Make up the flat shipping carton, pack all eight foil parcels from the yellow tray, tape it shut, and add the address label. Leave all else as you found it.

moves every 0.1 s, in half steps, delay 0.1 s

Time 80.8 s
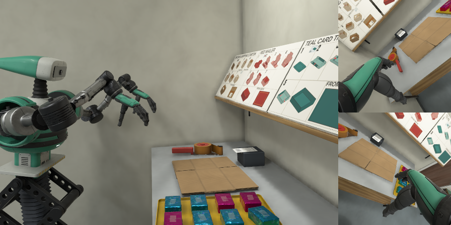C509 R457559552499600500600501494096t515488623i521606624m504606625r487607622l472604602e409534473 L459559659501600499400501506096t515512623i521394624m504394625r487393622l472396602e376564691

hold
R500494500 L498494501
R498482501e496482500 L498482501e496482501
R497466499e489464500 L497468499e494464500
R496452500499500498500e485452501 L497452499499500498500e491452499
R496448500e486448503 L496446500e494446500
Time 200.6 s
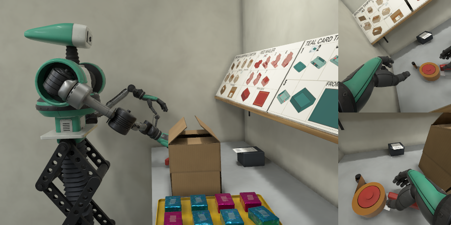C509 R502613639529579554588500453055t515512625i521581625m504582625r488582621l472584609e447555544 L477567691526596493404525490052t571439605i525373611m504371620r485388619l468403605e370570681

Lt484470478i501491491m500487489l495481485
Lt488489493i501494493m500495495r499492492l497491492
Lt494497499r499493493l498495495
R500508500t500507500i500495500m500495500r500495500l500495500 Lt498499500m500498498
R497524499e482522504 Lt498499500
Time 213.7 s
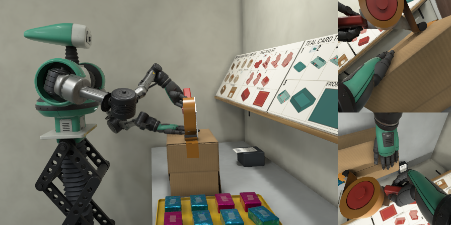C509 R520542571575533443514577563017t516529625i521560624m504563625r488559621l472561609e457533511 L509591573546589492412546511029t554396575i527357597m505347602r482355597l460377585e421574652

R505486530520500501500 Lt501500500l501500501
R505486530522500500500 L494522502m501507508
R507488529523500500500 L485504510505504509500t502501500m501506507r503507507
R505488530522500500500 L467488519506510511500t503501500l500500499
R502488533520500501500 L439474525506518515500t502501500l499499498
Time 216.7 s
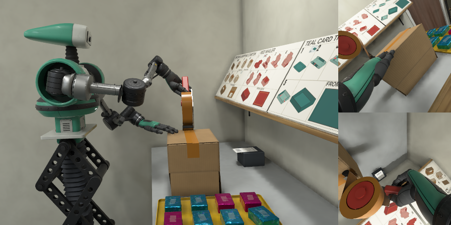C509 R520534612575547454514558581017t516529625i521560625m504563626r488558621l472561609e463525541 L483589580534593486414536535030t556396574i527357597m504346601r482355597l460378587e410573671

R509506473504506500500 L498520484504504511500 B500501511
R510508471504506500500 L499520481504506511500m502509509 B500501513
R511508468504506500500 L499520479504506511500 B500501514
R511506466504506500500 L498520477504506511500m502508508 B500501515
R512506463504508500500 L499520475504508511500i500506507m502509509 B500501517
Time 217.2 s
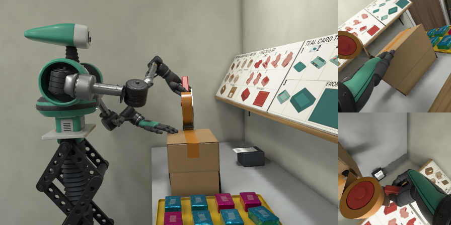C509 R520534612576547454514557581017t516529625i521560625m504563626r488558621l472561609e465526540 L483589580533593486414536535029t556396574i527357597m504346601r482355597l460378587e408574670

R513506461504508500500 L498520473504508511500 B500502518
R512506459504508500500 L498520471504508511500 B500502519
R512506457506508500500 L498520471504508511500i500506506r500505505 B500501519
R513506455506510500500 L499520468504508511500i500505505 B500501520
R514506452504510500500 L498520467504508511500 B500502522
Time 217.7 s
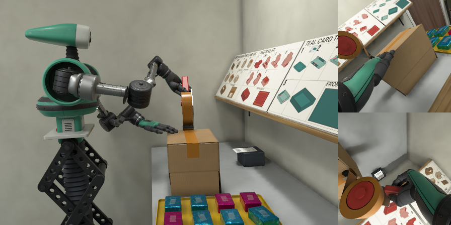C509 R520534612576547454514557581017t516529625i521560625m504563626r488558621l472561609e469527540 L483589580534593486414536535029t556396574i527357597m504346602r482356598l460378587e405575667

R514508452504510500500 L498520467504510511500i500505506m502509509r500505506 B500502522
R514508452504510500500 L498520467506510511500e525496482 B500502522
R513506448505510502500 L497520465506510511500r500505505 B500502523
R515506448505510502500 L499520462504510511500i500507507r500504505 B500502524
R515508448504510500500 L499520462504510511500i500508507 B500502524
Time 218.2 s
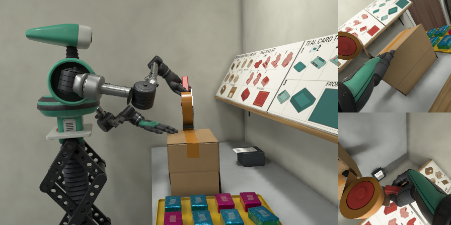C509 R520534612575547454513557581017t516529625i521560625m504563626r488558621l472561609e474529540 L483589580534593486414536535029t556396574i526357598m504347602r482356598l460378587e402574665

R514508446504510500500 L497520463504510511500 B500502524
R514506446504510500500 L497520463504512511500i501505504m502509509r500503503 B500502525
R514506446504512500500t509535485m500492496l502498499 L499522462504512511500r501504504 B500502525
R515508448504512500500 L499520464504510511500i501505505r501503503 B500502525
R515506448504510500500 L497520463504510511500i501506506 B500502524
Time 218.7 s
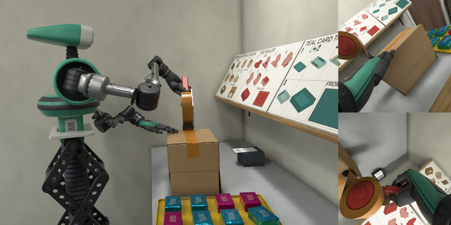C509 R520534612576547454513557581017t516529625i521560625m504563625r488558621l473561609e478530540 L483589580534593486414537535029t556396574i527357597m505347602r483355598l460378587e398575663

R515506448504510500500 L497520463504510511500r500503503 B500502524
R515506448504510500500 L497520465504510511500r500503503 B500502524
R513506448504510500500 L497520465504512511500i500506507m502509510 B500502524
R513506450504510500500 L497520465504512511500r500504503 B500502523
R514506452504510500500 L498520467504510511500 B500502522
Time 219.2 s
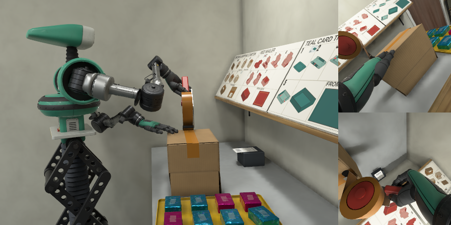C509 R520534612576547455513557581017t515529625i521560625m504563625r488558621l473561609e481531540 L483589580533593486414536535029t556396574i527357597m505346601r483355597l460378587e395574661

R514506452504510500500 L498520467504508511500i500505506m502509509 B500502522
R513506455504510500500 L499520468504508511500i500505505m502508509r500503503e525490486 B500502521
R512506457504510500500 L500520470506510511500m501508509r500502503e526490488 B500502520
R512506457504508500500 L500520472506508511500i500505505m501510510e520492486 B500501520
R512504459504508500500 L500520472504508511500m502513512 B500501519
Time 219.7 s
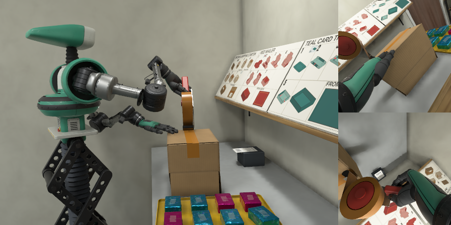C509 R520534612576547454514557581017t515529625i521560625m504563625r488558621l473561609e484531541 L483589580534593487414536535030t556396574i527356597m505346601r483355597l460378587e393573659

R511504462505508502500 L501520474504508511500m501512512r500504505 B500502517
R511506466504506500500 L498520477504506511500m501509509 B500502516
R510506469504506500500 L499520479504506511500m502509509r500503504 B500501515
R510504471504506500500 L499520481504506511500 B500501514
R511504472504506500500 L500520483504506511500m501510510r500503503 B500501513
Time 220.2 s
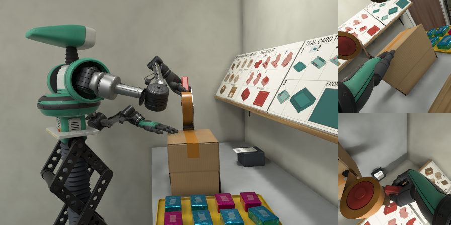C509 R520534612576547454513557581017t515529625i521560625m504563625r488558621l473561608e486531541 L483589580533593486414536535030t556396574i527357597m505346601r482355598l460378587e391572657

R508506476504506500500 L501520485r500502502 B500501511
R508506480 L500520487504504511500 B500501509
R508504482504504500500 L500520489r499503503 B500501508
R507504485 L501520491504502511500 B500500507
R508504486 L500520494504502511500 B500500506
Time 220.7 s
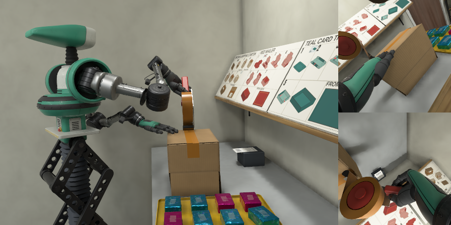C509 R520534612576547454513557581017t515529625i521560625m504563625r488558621l473561608e488531541 L483589580533593486414536535029t556396574i527357597m504346601r482355597l460378586e389572656

R507506491504502500500 L500520496504502511500m501511510 B500500504
R506506493
Lr500503503l500499499
Lm502512512l500498498
Lm502510511
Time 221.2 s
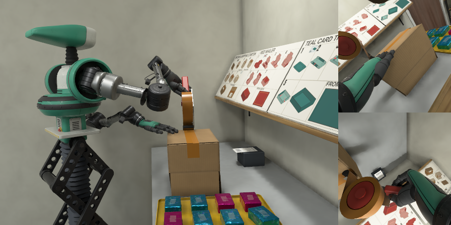C509 R520534612576547454513557581017t515529625i521560625m504563625r488558621l472561608e488531541 L483589580533593486414536535029t556396574i527357597m504347601r482355597l460378586e389572656

Ll499498498
Lm502511511r500503504
hold
Ll500501501
Lm502511511
Lr501503503
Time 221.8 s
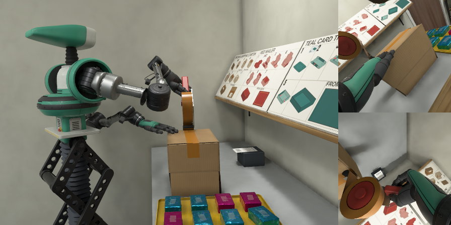C509 R520534612576547454513557581017t515529625i521560625m504563625r488558621l472561608e488531541 L483589580533593486414536535029t556396574i527357597m504346602r482355598l460377585e389572656

hold
R503500501500498500500 L504500499500500500500i500504505
R496504508501494502500 Lm502512511
R492508512501492502500 L502504499m501509509r500501500
R492506514503494501500 Li500501501m501507507r500498498
R497504514 Li501500500m501507506r499497497
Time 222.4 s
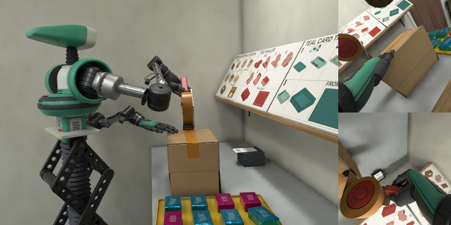C509 R519535614577546457509560580017t516530625i521560625m504563625r488558621l473561608e488531543 L483588580536592485414538535026t556396574i526360601m504350606r483357600l460377585e389572656

R502502510 Li501499499m501507507
R505504507503500501500 Lm502507506r500499499
R504504505496500500500 Lm501505505
R502504506489500500500 Li500499499
R501506504485500499500 Li500499498m502504504
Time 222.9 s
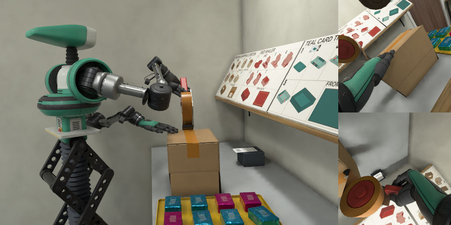C509 R519535617577544454509564576017t517531624i521562625m504564625r488558621l473561608e489531547 L483588580535593486414538535027t556396574i527358599m504349605r482355597l460377585e389572656

R503506503480500499500e506482517 Li500498497
R502508506478500500500t506533485i499488496m500490496r500497499l502499500e508470516 Li499499498m501504504
R503508507478500500500t504531486i499486495e507468519 Lm501504504
R501508508480500499500e506466517
R501508508482500498500t501529487i500483495m501489496e506462517
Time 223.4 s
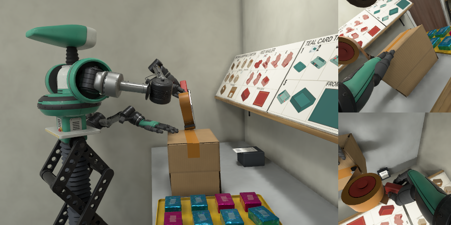C509 R519537618577533446509579561015t521534624i520565626m503564625r487557621l474560608e490523552 L483589580535593486414537535029t556396574i526357597m504348603r483355597l460377585e389572656

Re504476509 Lm501504504
Rt499527488i500481494r501498499l500499500
hold
Rt497527488i499480493 Lm501504504
R498500501498498501500 L500504500
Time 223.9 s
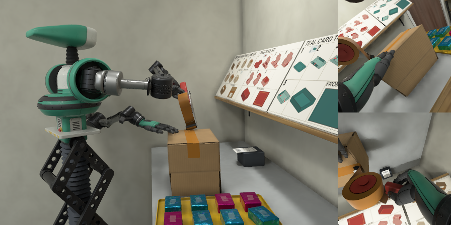C509 R519537618577530444510581558015t521535623i520566626m504564626r488557621l474559609e491520553 L483589580534593486414537535029t556396574i526357597m504347603r483355597l460377585e389572656

R498502505494496507500e501492508 L499508503m502503504
R495502510488494513500t496527488m501488495l500499500e501482515 L499512503
R494502513485492516500e501480519 L500516504
R493502515483490517500t494526488l499501500e500476523 L500518504m502504505
R491508522480490514500e499472532 L500518504i500501502m501504505
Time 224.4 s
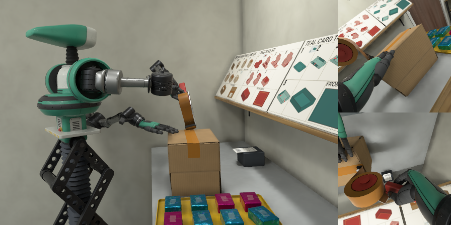C509 R518538621577533446497588548014t522535623i519566626m504563625r488556620l474558608e491516557 L483590580536592485415538535031t556396574i527355594m505344599r483353595l460377585e388573656

R490510531476492511500e496470546 L500518506m501505505r499502503
R488514541474494505500t492527488m501490495e491470561 Li500503504r499503504
R488518547474496499500e485474568 Li500504505m501506507r499503503
R490526547473496495500t490527488m500491496e480482572 Li500505506m501509509l501501501
R488530543473494495500e478490566
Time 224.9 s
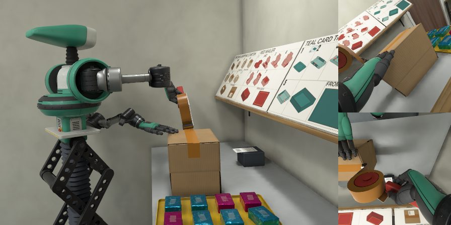C509 R515543632579522443492596526014t522535624i519566626m504562625r488555620l473559608e488509573 L484590580536592485415539535032t556396574i527354594m505344599r483353595l460377585e387572657

R489536538471494498500t489527488e474498567 Lm500509510r499505505
R490536536471496498500e471508564 Li499505506m500508509l500501501
R490540531471496498500t487526488i502479493e469516559
R488546526471494498500e468520552 Li499505506m500509510r498504505
R489546523473494497500e466522551 Li499506506r498503504
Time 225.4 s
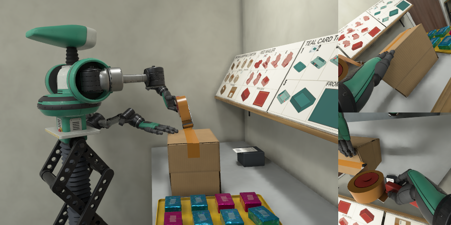C509 R513552641582507443493600503014t521535624i519566626m503562625r488555620l473559608e482511587 L483590580537592485415540535031t556396574i527355595m505345600r483354596l460377585e387573657

R491548521473494497500t486527487r500500501e463528550 Lm500510511r498505505
R488552513471492498500e466532540 Lr499505505
R486552507474492499500 Lm499510510
R489546504478492500500i500481494r500497499 Lm499510510r499505506l500499500
R492534501482494498500
